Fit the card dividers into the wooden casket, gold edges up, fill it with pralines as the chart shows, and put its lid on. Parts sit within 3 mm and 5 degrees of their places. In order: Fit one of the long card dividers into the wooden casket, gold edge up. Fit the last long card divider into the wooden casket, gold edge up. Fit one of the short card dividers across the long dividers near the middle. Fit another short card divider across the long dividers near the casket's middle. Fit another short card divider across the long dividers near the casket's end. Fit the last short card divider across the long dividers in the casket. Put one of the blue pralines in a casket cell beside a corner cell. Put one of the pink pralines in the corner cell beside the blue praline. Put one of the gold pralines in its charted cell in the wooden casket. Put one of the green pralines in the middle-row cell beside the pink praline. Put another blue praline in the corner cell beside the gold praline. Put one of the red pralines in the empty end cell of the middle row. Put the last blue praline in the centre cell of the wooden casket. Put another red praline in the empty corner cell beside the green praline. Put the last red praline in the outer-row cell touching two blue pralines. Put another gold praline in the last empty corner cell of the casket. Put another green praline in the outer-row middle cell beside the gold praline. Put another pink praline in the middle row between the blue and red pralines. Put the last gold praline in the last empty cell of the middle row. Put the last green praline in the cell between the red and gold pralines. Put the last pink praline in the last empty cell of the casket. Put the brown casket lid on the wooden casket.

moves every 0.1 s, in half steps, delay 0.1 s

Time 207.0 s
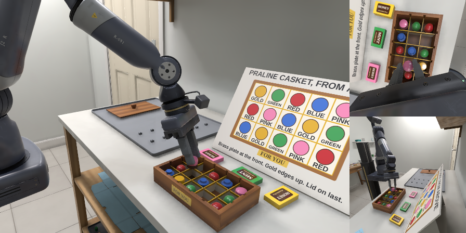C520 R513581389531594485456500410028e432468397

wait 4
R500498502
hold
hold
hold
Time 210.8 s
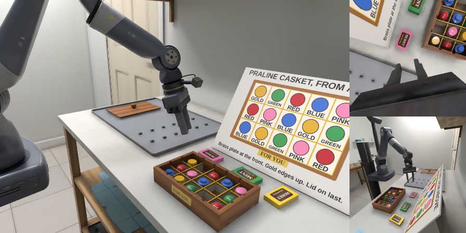C520 R510579434527596490471498404036e432470416

R492498604501488504500
R492496605501488504500
R494496605503488504500
R494498603503488504500
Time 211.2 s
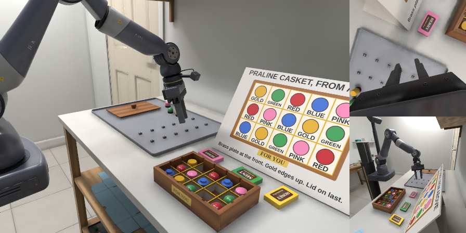C520 R508578457525597493480498402039e433475426

R492498604503488504500
R492496604503488504504
R492496604501488504500
R492496604501488504505
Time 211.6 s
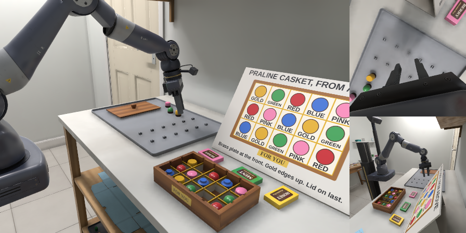C520 R507578481522597497489499401039e434482437

R492496604503488504500
R492496604503488504500
R492496604503486504500
R493500599503488504500
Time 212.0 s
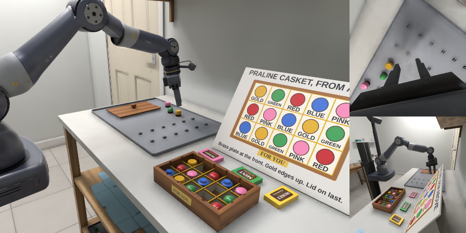C520 R505578504519598499498499400044e436493449

R496516572500492502500
R499528545500494502500
R502520520
hold
